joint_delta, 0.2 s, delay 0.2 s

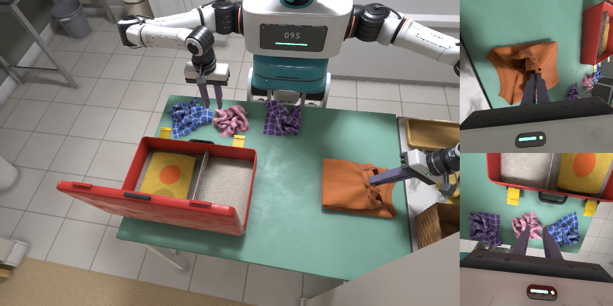R joints 105 61 -80 129 -70 103 -110, 325 -236 172, 0 0 -100, 1 -100 0, 33. L joints 88 66 -91 80 126 -79 10, 490 307 77, 0 -60 -80, 1 -80 60, 4. Torso joints 285. Base. Camera 932 14 932, -48 -18 -86, -19 98 -9

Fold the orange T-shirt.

R499500499501499499500500 L479503512489501502481499 T501 B500500500
